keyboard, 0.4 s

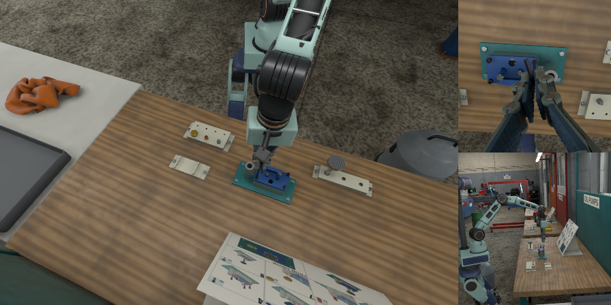R 87 521 287, 0 100 0, -100 0 5, 4. Base. Camera 681, 1 85 52, 100 -1 0

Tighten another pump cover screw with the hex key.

> d2 r16 w1 q48 x4
